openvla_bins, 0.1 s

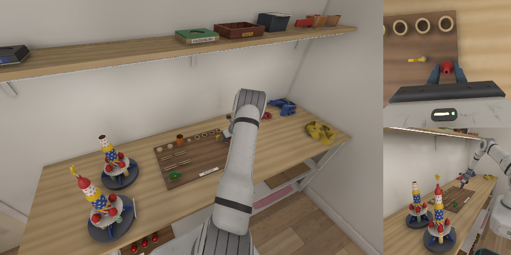R 236 79 1082, -14 50 85, 91 -28 31, 33. Camera 1586, 0 -75 -66

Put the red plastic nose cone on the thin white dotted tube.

128 121 122 128 128 128 65
